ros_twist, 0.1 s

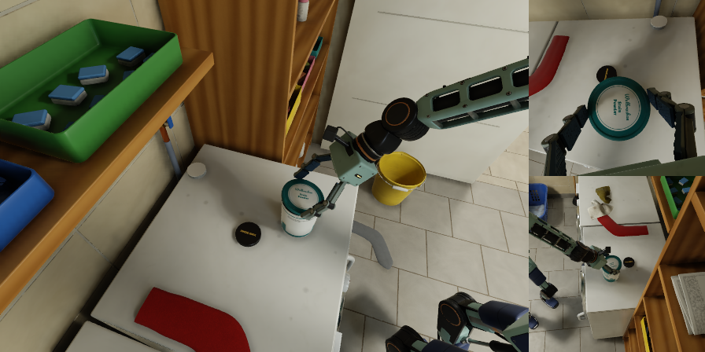R 530 375 147, 23 55 -80, 92 -39 0, 109. Camera 218 646 712, 56 -29 -78, -45 -89 1

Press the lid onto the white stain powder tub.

twist: {linear: {x: 0.003, y: 0.011, z: -0.017}, angular: {x: -0.30, y: 0.12, z: 0.01}}
gripper: {position: 0.090}
